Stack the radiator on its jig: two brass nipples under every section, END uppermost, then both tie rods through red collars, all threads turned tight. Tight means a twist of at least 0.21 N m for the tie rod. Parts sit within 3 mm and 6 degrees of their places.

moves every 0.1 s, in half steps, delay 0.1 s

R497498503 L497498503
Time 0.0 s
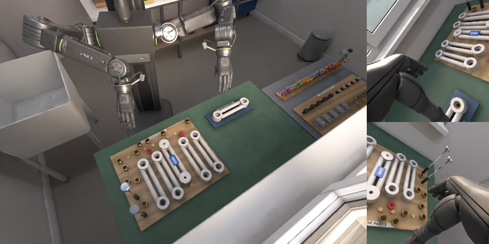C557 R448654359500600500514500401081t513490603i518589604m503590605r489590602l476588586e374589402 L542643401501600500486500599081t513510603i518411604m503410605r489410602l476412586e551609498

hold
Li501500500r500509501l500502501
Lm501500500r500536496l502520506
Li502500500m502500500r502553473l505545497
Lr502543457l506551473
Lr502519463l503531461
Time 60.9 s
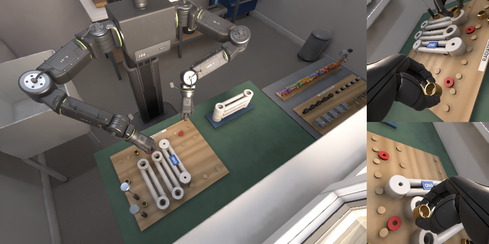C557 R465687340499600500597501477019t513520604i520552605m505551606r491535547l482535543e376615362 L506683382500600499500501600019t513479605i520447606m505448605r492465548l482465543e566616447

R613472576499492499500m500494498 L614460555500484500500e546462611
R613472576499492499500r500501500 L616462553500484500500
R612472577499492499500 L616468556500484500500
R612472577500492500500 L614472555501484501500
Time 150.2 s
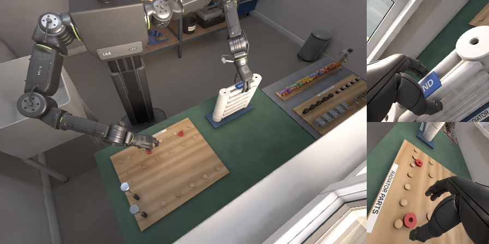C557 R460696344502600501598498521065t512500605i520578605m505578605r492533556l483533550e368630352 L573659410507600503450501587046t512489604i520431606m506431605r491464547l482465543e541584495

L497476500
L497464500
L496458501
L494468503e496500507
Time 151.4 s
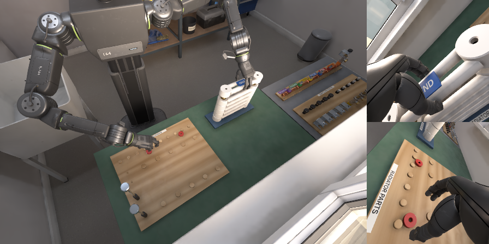C557 R460696344502600501598498521065t512500605i520578605m505578605r492533556l483533550e367630352 L573654410506600503450501587047t513490604i520431606m506430605r491464547l482465543e540583497

L499522501
L497518500
L496516501
L496510501
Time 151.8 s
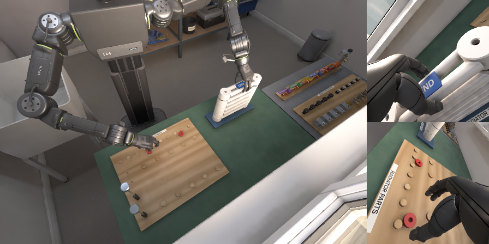C557 R460696344502600501598498521065t512500605i520578605m505578605r492533556l483533550e368630352 L574658410505600503448500586047t512490604i520431606m506431605r491464547l482465543e541585496

hold
hold
hold
hold
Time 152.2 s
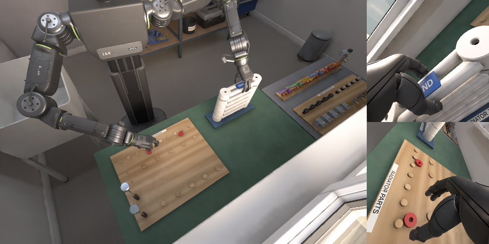C557 R460696344502600501598498521065t512500605i520578605m505578605r492533556l483533550e368630352 L574659410505600502448501586046t512489604i520431606m506431605r491464547l482465543e541585495

hold
L496494501
hold
hold
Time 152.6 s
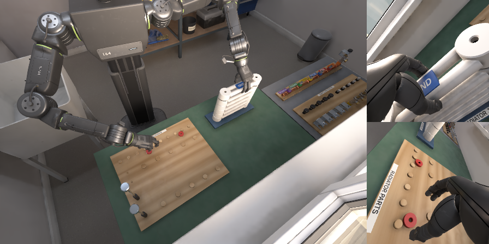C557 R460696344502600501598498521065t512500605i520578605m505578605r492533556l483533550e368630352 L574660410505600503448500586043t512488604i520433605m506433605r491464547l482465543e541585495

hold
hold
L496494501
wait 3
L499500501t502484498i500507499m499507499
L499502501t500496500i500502500m500502500
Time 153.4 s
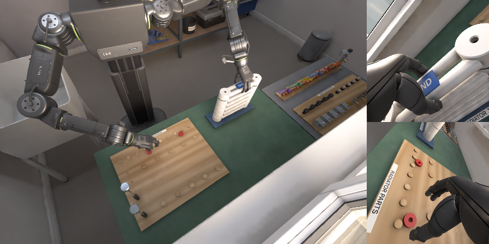C557 R460696344502600501598498521065t512500605i520578605m505578605r492533556l483533550e367630352 L573660410505600503448500586043t512488604i520433605m506433605r491464547l482465543e541585495

Lt500501500i500499500m500499500
Lt500501500i500498500m500499500
Lt500501500i500498500m500498500
Lt500501500i500498500m500497500
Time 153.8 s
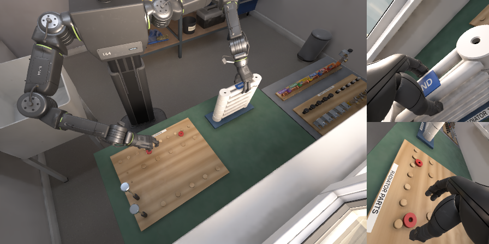C557 R460696344502600501598498521065t512500605i520578605m505578605r492533556l483533550e368630352 L574660410505600503448500586047t512491604i520431605m506431605r491464547l482465543e542585495

Lt500507500i500494500m500493500r500500501l500500501
Lt500507500i500493500m500493500r500500503l501502502
Lt500505500i500496500m500496500r500501503l501502504
Lr500502506l500501503
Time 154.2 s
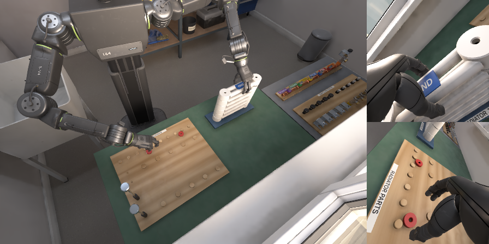C557 R460696344502600501598498521065t512500605i520578605m505578605r492533556l483533550e368630352 L574660410505600503448500586060t512497604i520424606m506424605r491464549l482466544e542585495

hold
Lr500500503l500500503
L496496501t500494500i500504500m500505500r500501502l501500504
L496492501
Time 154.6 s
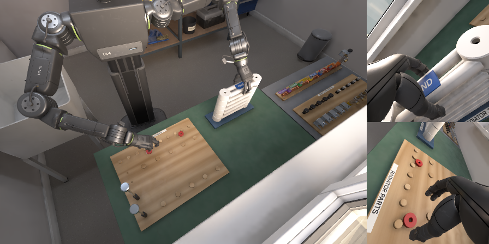C557 R460696344502600501598498521065t512500605i520578605m505578605r492533556l483533550e368630352 L574660410505600503448500586061t512498604i520424606m506424605r491465554l482467548e542585495

L497490500i500504500m500505500
Lt500495500i500504500m500505500
Lt500495500i500504500m500505500
Lt500501500i500505500m499500500
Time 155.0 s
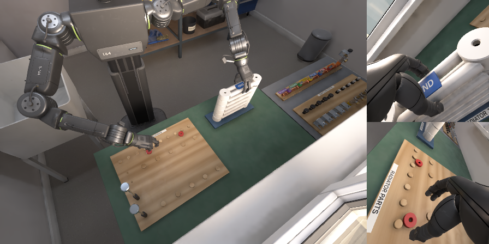C557 R460696344502600501598498521065t512500605i520578605m505578605r492533556l483533550e368630352 L574659410505600503448500586049t512492604i520430606m506430605r491467555l482467550e541585495

Lt500495500i500502500m500502500l500500499
Lt501485499i499505500m500507499r500499498l500500498
Lt502475496i499509499m500511497r500500497
Lt502475495i499511498m499512497l501500498
L497490503t502475495i499513498m499513497r500500498l501500498
L497478503r500500498
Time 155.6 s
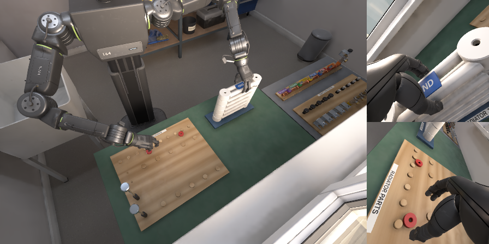C557 R460696344502600501598498521065t512500605i520578605m505578605r492533556l483533550e368630352 L574659410504600503448500586046t513489605i520431605m505431605r492467553l482467548e541585495

L499464499r500500498l500500498
L501452493m500513497r500500498l500500498
L505446486
L510446479t501475495r500499498l500499498
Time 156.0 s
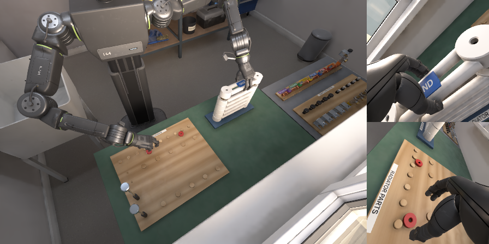C557 R460696344502600501598498521065t512500605i520578605m505578605r492533556l483533550e367630352 L574654409505600503448500586046t513489605i520431605m505431605r492467550l482467546e541584496

L510456479
hold
hold
Lr500499499l500499499
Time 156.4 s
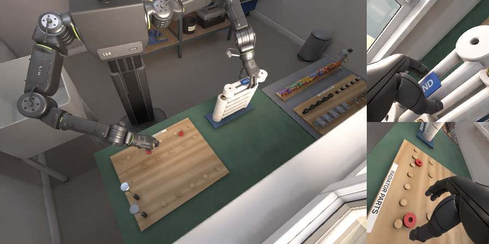C557 R460696344502600501598498521065t512500605i520578605m505578605r492533556l483533550e368630352 L576648406504600503448500586046t513489605i520431605m506431605r492466548l482466544e542585495

hold
L496494501
L494494497
L480496481500502500500t500475495r500499499
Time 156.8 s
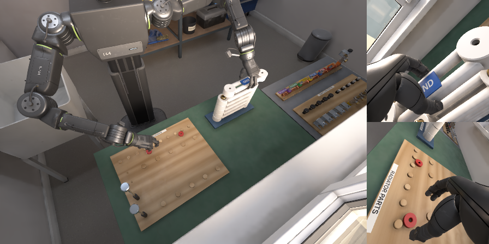C557 R460696344502600501598498521065t512500605i520578605m505578605r492533556l483533550e367630352 L576648406504600503448500586046t513489605i520431605m506431605r492465548l482465543e542584495

L461498460500506500500
L438502432500508500500
L422504411500510500500
L410508397500512500500
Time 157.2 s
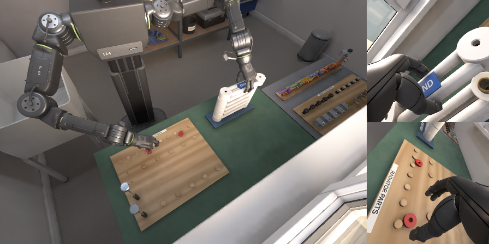C557 R460696344502600501598498521065t512500605i520578605m505578605r492533556l483533550e367630352 L570649398504600503451500587046t511489605i520431605m506431605r492464547l482465543e544587492

L408506394500514500500
L406506393500514500500
L406506396500512500500
L408508394499512501500t503475495
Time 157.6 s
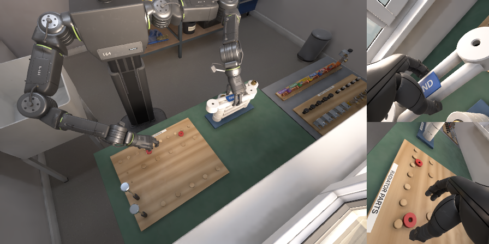C557 R460696344502600501598498521065t512500605i520578605m505578605r492533556l483533550e367630352 L555651380504600503458499591046t511489605i520431605m506431605r492464547l482465543e549598478

L408514394499512501500e505564383
L409524396499514501500
L410536400499514499500
L415550404499514499500
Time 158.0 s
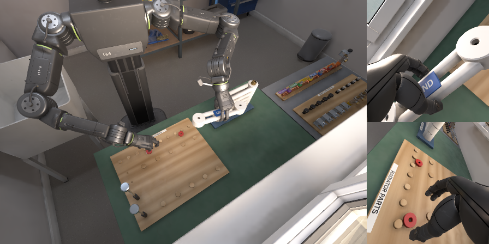C557 R460696344502600501598498521065t512500605i520578605m505578605r492533556l483533550e367630352 L539655362504600503464499593046t512489605i520431605m506431605r492464547l482465543e551610458

L419566411499514499500
L428584422500514500500
L437598430499514501500
L445610442499514501500
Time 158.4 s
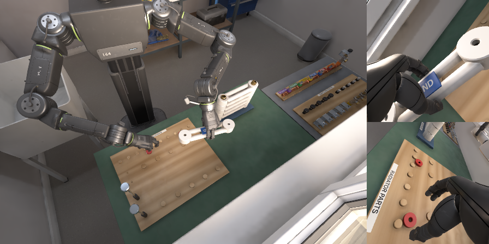C557 R460696344502600501598498521065t512500605i520578605m505578605r492533556l483533550e367630352 L527667346504600503472499596046t512489605i520431605m506431605r492464547l482465543e546620441

L454618450499514501500e457554444
L457622456500512500500e452552449
L462622458499512499500e448552450
L470616468499510499500e450550457
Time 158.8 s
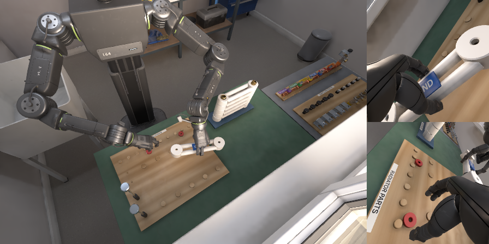C557 R460696344502600501598498521065t512500605i520578605m505578605r492533556l483533550e367630352 L518687337503600503479498598046t512489605i520431605m506431605r492464547l482465543e539630431

L478604479
L489574492
L496544499
L500520503
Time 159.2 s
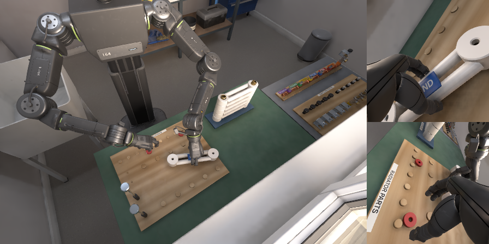C557 R460696344502600501598498521065t512500605i520578605m505578605r492533556l483533550e367630352 L515704333503600503483498599046t512489605i520431605m506431605r492464547l482465543e531637425

L500510503
hold
hold
hold
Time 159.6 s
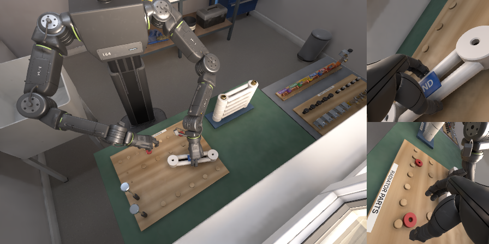C557 R460696344502600501598498521065t512500605i520578605m505578605r492533556l483533550e367630352 L515706333504600502483498599046t512489605i520431605m506431605r492464547l482465543e530639424

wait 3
L500494503
hold
L500494503
hold
hold
L497498503t500487499i500506500m500507499
Lt500499500i500501500m500501500
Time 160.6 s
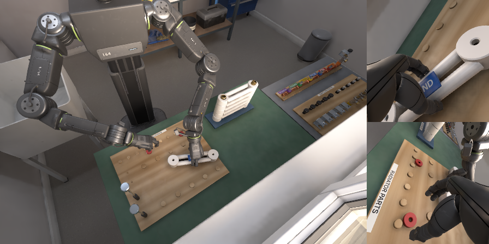C557 R460696344502600501598498521065t512500605i520578605m505578605r492533556l483533550e367630352 L515706333504600502483498598046t512489605i520431605m506431605r492464547l482465543e530639425

Lt500501500i500499500m500499500
L499496501t500501500i500498500m500498500
L499496501t500501500i500498500m500498500
L499492501t500502500i500497500m500497500
